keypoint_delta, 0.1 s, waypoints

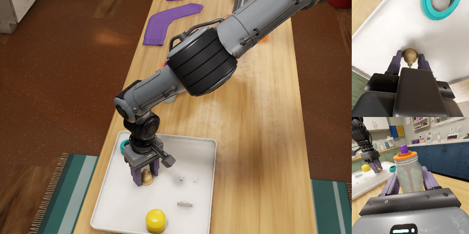R -29 862 1056, -79 0 -61, -61 0 79, 58. L -80 926 715, 0 100 0, 79 0 61, 45. Camera 947, 0 70 71, 100 0 0

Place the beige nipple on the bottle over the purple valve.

R500498500496504506504504495 L501499500476501481523501518
